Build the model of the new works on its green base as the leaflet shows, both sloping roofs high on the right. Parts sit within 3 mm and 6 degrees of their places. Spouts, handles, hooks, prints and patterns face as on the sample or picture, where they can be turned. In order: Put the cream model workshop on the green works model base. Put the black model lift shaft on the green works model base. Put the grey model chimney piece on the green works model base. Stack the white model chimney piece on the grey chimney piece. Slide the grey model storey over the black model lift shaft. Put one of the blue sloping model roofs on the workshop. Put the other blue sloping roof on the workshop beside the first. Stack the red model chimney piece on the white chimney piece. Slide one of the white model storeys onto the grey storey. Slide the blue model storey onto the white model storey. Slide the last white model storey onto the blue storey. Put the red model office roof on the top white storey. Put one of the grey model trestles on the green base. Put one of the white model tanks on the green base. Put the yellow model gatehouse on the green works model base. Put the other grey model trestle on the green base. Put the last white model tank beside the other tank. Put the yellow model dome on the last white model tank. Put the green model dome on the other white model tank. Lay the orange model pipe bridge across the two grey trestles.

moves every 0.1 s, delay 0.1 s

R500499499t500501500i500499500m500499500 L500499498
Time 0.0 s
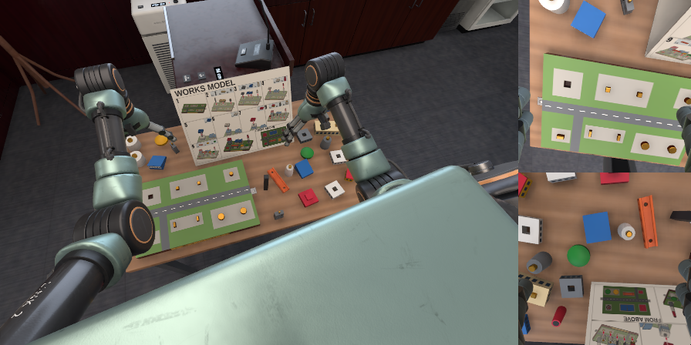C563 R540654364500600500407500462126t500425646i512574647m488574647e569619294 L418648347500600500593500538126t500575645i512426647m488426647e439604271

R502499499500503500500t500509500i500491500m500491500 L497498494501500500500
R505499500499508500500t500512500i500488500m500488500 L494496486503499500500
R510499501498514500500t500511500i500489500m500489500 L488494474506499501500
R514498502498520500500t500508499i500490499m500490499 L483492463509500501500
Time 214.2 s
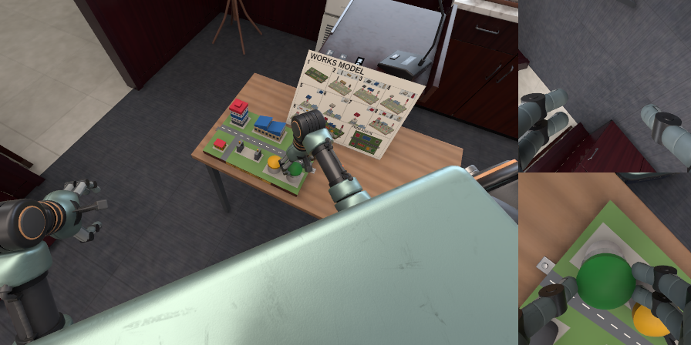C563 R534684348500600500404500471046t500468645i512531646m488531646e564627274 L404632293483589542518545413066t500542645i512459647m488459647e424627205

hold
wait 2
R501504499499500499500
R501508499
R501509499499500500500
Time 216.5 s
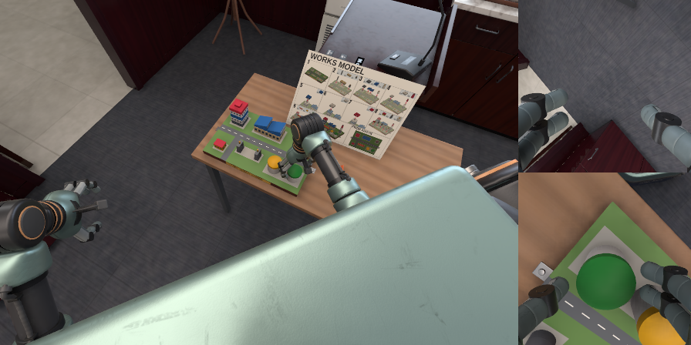C563 R534688348501600499404500471065t500458645i512540646m488540646e563627275 L404632293483589542518545413066t500542645i512459647m488459647e424627205

R500491499
R501485499
R504483500500501500500
R509485500500503500500
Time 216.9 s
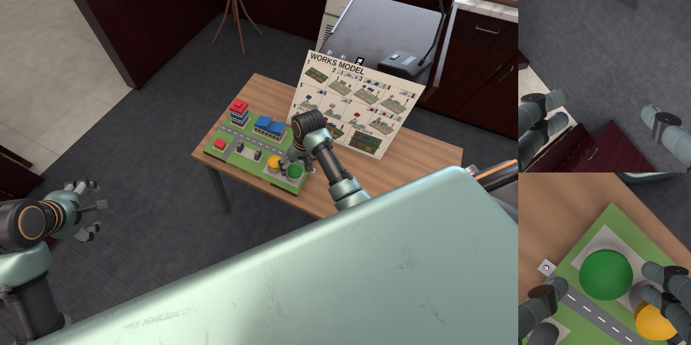C563 R535683348501600499404500471065t500458645i512541646m488541646e564627275 L404632293483589542518545413066t500542645i512459647m488459647e424627205

R522487500500506500500
R536489501500509501500
R549497501500513501500
R557506501501516500500t500504500i500496500m500496500
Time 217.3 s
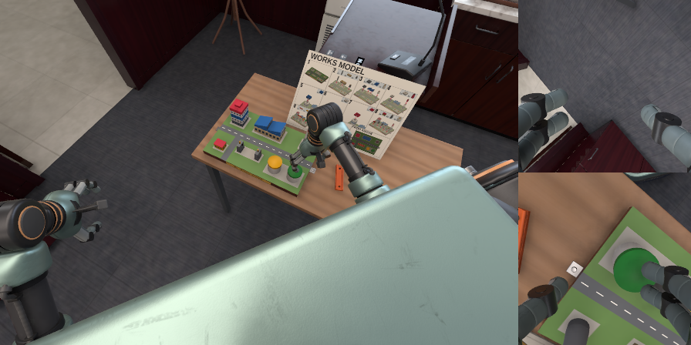C563 R546679349500600499402500482066t500458645i512541646m488541646e575625276 L404632293483589542518545413066t500542645i512459647m488459647e424627205

R558518500501517499500t500507500i500493500m500493500
R553527500500517499500t500507500i500495500m500495500
R544531500500514500500t500502500
R536531501501511500500t500505500i500495500m500495500
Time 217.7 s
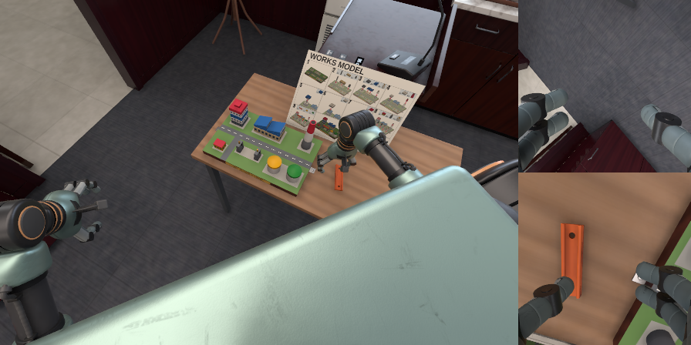C563 R570688349501600499400501507055t500464645i512536646m488536646e595616276 L404632293483589542518545413066t500542645i512459647m488459647e424627205

R525524501501508500500t500505500
R515517499501505500500i500495500m500495500
R506508499t500506499i500496499m500496499
R501502498500501499500t500514497i500489498m500489498
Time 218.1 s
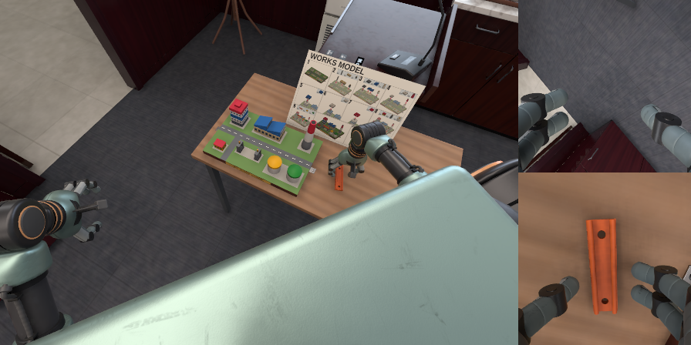C563 R580698350500600500402500518046t500469645i512531646m488531647e597614276 L404632293483589542518545413066t500542645i512459647m488459647e424627205

Rt500503500i500498500m500498500
R499498499500500500500t500496501i500501501m500501501
hold
Rt500495501
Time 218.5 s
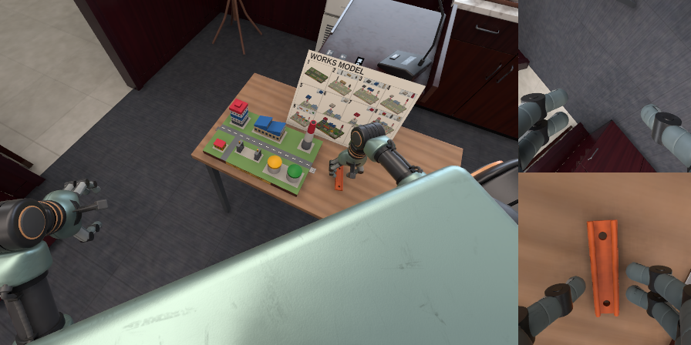C563 R580698350500600500402500518039t500472645i512528646m488528646e597615276 L404632293483589542518545413066t500542645i512459647m488459647e424627205

R500500499
R500506500
R500513500t500504500i500496500m500496500
R500514500t500512500i500489500m500489500
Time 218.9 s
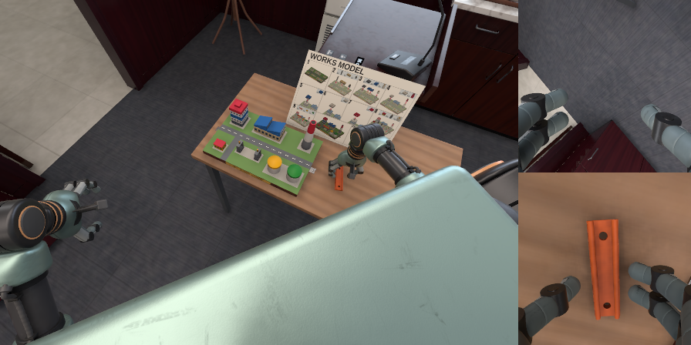C563 R580699350500600500402500518043t500469646i512529647m488529647e596615276 L404632293483589542518545413066t500542645i512459647m488459647e424627205

R499512499t500507498i500495499m500495499
R500507499t500502500i500498500m500498500
R500502499t500502500i500499500m500498500
Rt500511497i500492498m500492498
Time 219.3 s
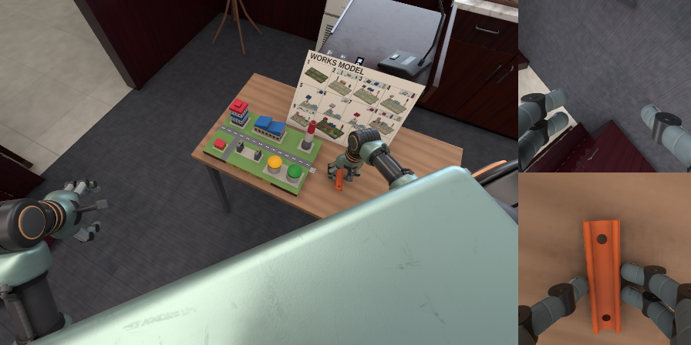C563 R580705350500600500402500518029t500477645i512523646m488522646e593617277 L404632293483589542518545413066t500542645i512459647m488459647e424627205

Rt500520493i500485496m500485496
Rt500524489i500481493m500481493
Rt500521491i500483494
Rm500484495
Rt500519492i500485495
R500500499t500518493m500485495
R500495499500499501500
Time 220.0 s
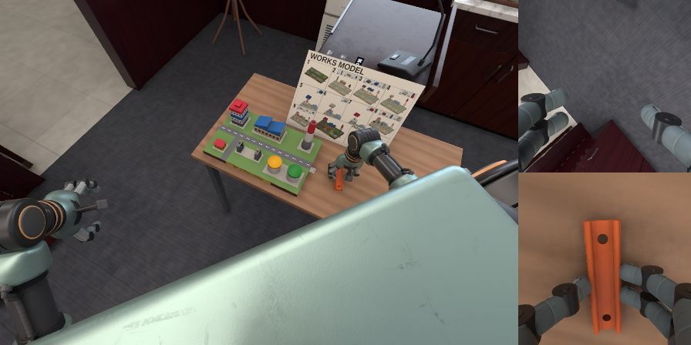C563 R580705350500600500402500518023t500480644i512520646m488520646e593617278 L404632293483589542518545413066t500542645i512459647m488459647e424627205

R498489499500498501500i500486495m500486495
R491481502499493501500t500517494i500486496
R481475506497488502500
R469470511497483502500
